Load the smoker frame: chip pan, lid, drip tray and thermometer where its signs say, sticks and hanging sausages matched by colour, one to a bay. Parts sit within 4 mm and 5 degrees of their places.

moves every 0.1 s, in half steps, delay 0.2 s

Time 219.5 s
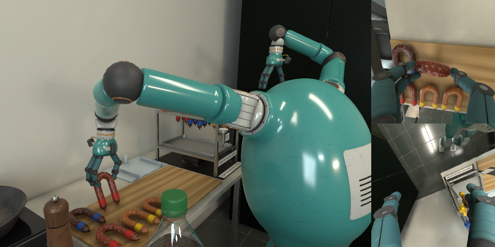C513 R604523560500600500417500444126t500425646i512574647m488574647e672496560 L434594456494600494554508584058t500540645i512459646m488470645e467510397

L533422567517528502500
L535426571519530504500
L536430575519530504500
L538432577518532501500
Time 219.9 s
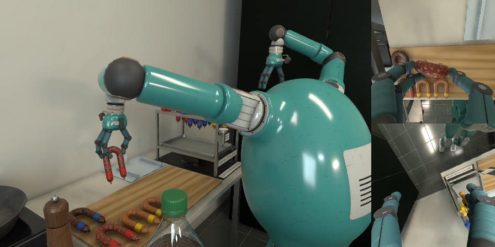C513 R604523561500600500417500444126t500425646i512574647m488574647e672496560 L440575469492600504566502575053t500538645i512458647m488478644e467508397

L538436580518532501500
L538438580519530504500e494480533
L539438581519530504500e494476538
L538438582519530504500e494478538
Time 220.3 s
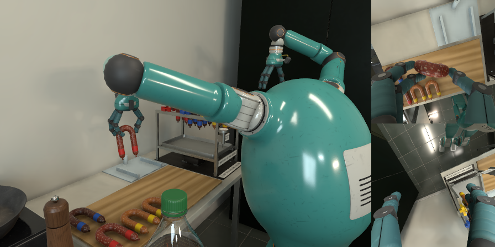C513 R604523561500600500417500444126t500425646i512574647m488574647e672496560 L448560486493598519582495557052t500538645i512458647m488479644e466505402

L538444582519530504500e494480544
L538442585521532504500
L536442584520532502500
L538444582519530504500
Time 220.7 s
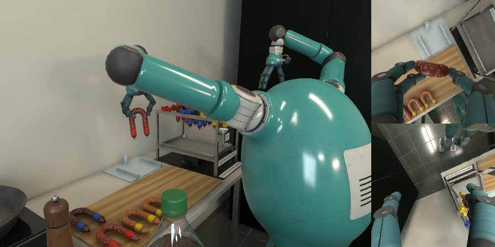C513 R604523561500600500417500444126t500425646i512574647m488574647e672496560 L457547504496594534593491536052t500538645i512458647m488479644e464500411

L541446585520530505500
L541448585520532505500
L539450587520532502500
L539454589520532502500e505488562
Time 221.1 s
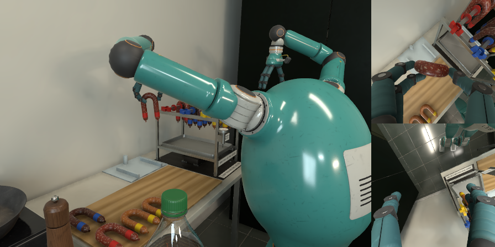C513 R604523561500600500417500444126t500425646i512574647m488574647e672496560 L465535523503588547599490512052t500538645i512458647m488479644e464497422

L541460591520532505500e508488565
L542466592520532505500e508494571
L544478594521532504500
L544492594521532504500
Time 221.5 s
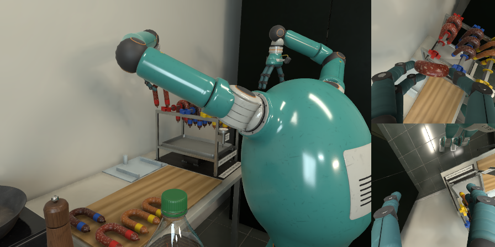C513 R604523561500600500417500444126t500425646i512574647m488574647e672496560 L474525543514581557599493486052t500538645i512458647m488479644e464494437

L542504592519532504500
L541516588519530504500
L535520574517524502500
L524516550511518502500
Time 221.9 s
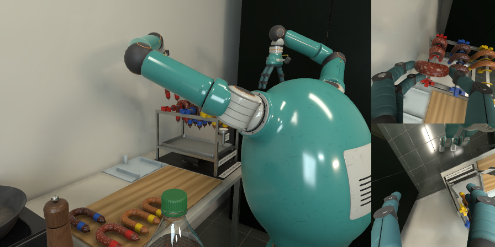C513 R604523561500600500417500444126t500425646i512574647m488574647e672496560 L484522563527572564593499462052t500538645i512458647m488479644e466497454

L514510526507510501500
hold
L499500501
hold
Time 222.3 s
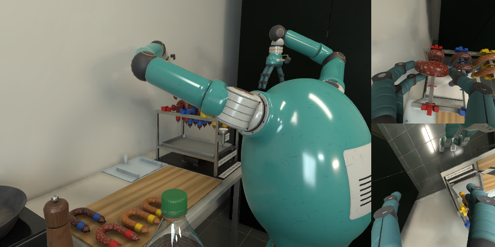C513 R604523561500600500417500444126t500425646i512574647m488574647e672496560 L490525576535567566586505450052t500538645i512458647m488479644e468502464

hold
hold
L501500499496498504500
L501498499490498507500
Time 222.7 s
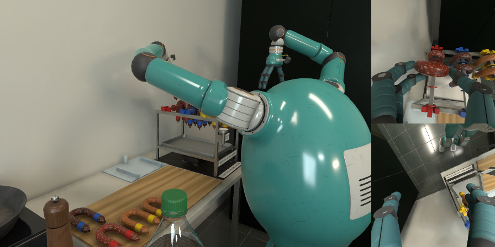C513 R604523561500600500417500444126t500425646i512574647m488574647e673496560 L490525576535567566586505450052t500538645i512458647m488479644e468502465

L501498501483494512500
L503500503475490515500e536462531
L504498501471490519500
L503500500469490521500
